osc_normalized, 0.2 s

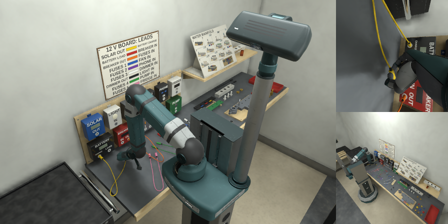R 107 -486 867, -44 -45 -78, 76 -65 -6, 3, tips 18 34 106, 18 58 107, 7 45 63. Base. Camera 579 496 1951, -52 -64 -57, -77 63 0

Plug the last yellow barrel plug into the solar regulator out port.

[0.000, 0.000, 0.000, 0.000, 0.000, 0.000, 1.00, 0.000, 0.000, 0.000, 0.000, 0.000, 0.000, 0.000, 0.000, 0.000, 0.000, 0.000, 0.000]
